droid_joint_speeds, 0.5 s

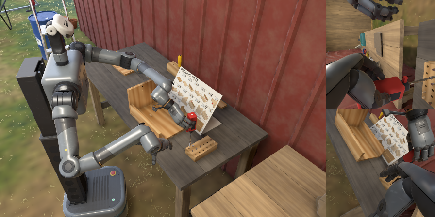R joints -3 53 9 116 81 -80 -38, 478 -354 1002, 0 -1 -100, 57 82 0, 96, tips 17 -13 122, 29 107 123, 6 107 124, -18 107 121. L joints 76 13 -66 63 -138 39 153, 658 -205 1052, 76 9 -65, -9 100 4, 33, tips 17 -22 123, 26 -70 125, 6 -73 124, -15 -72 121. Torso joints 749. Base. Camera 381 -1204 2048, 11 75 -66, 99 -15 -1

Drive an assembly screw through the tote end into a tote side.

[0.00, 0.00, 0.00, 0.00, 0.00, 0.00, 0.00, 0.00, 0.000, 0.000, 0.000, 0.000, 0.000, 0.000, 0.000, 0.000, 0.000, 0.000, 0.000, 0.000, 0.00, 0.00, 0.00, 0.00, 0.00, 0.00, 0.00, 0.81, 0.000, 0.000, 0.000, 0.000, 0.000, 0.000, 0.000, 0.000, 0.000, 0.000, 0.002, 0.001, 0.000, 0.000, 0.000, 0.000]
